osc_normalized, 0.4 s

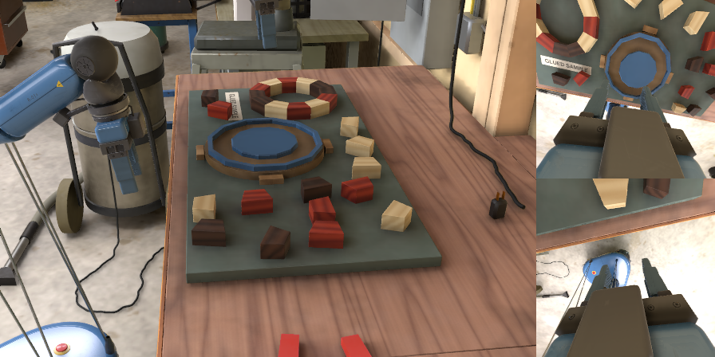R 360 -328 113, 15 -4 -99, -12 -99 2, 57. L 670 -47 269, 9 0 -100, -4 -100 0, 57. Base. Camera 396 -1360 657, 18 86 -48, 98 -21 -1

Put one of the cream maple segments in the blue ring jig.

[0.000, 0.000, 0.000, 0.000, 0.000, 0.000, -0.21, 0.000, 0.000, 0.000, 0.000, 0.000, 0.000, -0.21, 0.383, -0.314, -0.060]
